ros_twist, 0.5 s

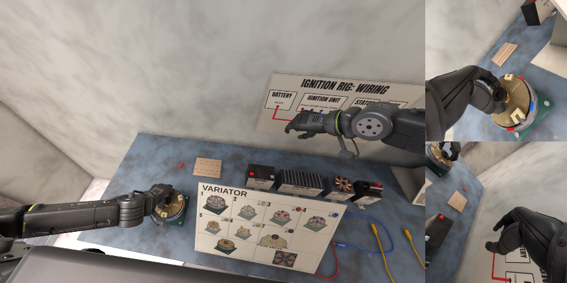R 512 -208 332, 38 0 -92, 32 94 13, 16, tips 13 19 104, 13 59 106, 5 36 62, -9 34 55, -18 33 50. L 326 205 105, 0 0 -100, -97 23 0, 37, tips 12 -14 105, 20 -64 106, 6 -65 105, -8 -34 56, -18 -32 50. Base. Camera 128 9 740, 62 7 -78, 12 -99 0

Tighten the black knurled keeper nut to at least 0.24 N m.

right_twist: {linear: {x: 0.000, y: 0.000, z: 0.000}, angular: {x: 0.00, y: 0.00, z: 0.00}}
right_gripper: {position: 0.017}
right_thumb: {thumb_x: 0.000, thumb_y: 0.000, thumb_z: 0.000}
right_index: {index_x: 0.000, index_y: 0.000, index_z: 0.000}
right_middle: {middle_x: 0.000, middle_y: 0.000, middle_z: 0.000}
right_ring: {ring_x: 0.000, ring_y: 0.000, ring_z: 0.000}
right_little: {little_x: 0.000, little_y: 0.000, little_z: 0.000}
left_twist: {linear: {x: 0.000, y: 0.000, z: -0.002}, angular: {x: 0.00, y: 0.00, z: -0.12}}
left_gripper: {position: 0.012}
left_thumb: {thumb_x: 0.000, thumb_y: -0.014, thumb_z: 0.000}
left_index: {index_x: 0.000, index_y: 0.019, index_z: 0.000}
left_middle: {middle_x: 0.000, middle_y: 0.017, middle_z: 0.002}
left_ring: {ring_x: 0.000, ring_y: 0.000, ring_z: 0.000}
left_little: {little_x: 0.000, little_y: 0.000, little_z: 0.000}
cmd_vel: {linear: {x: 0.000, y: 0.000}, angular: {z: 0.000}}
